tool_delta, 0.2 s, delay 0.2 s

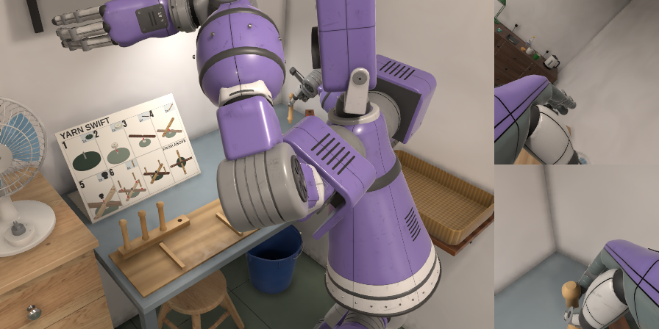R 170 821 1580, -50 83 26, 48 1 88, 3, tips 15 34 124, 16 59 125, 7 45 63, -10 43 55. L -236 229 736, -76 20 62, 62 -6 78, 96, tips 15 12 123, 21 -106 124, 4 -106 125, -13 -107 122. Base. Camera 1014, 0 57 82, 100 0 0

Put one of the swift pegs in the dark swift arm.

R482598497485500521497t501512496i502488496m500500500r500500500 L500500500 B500500500
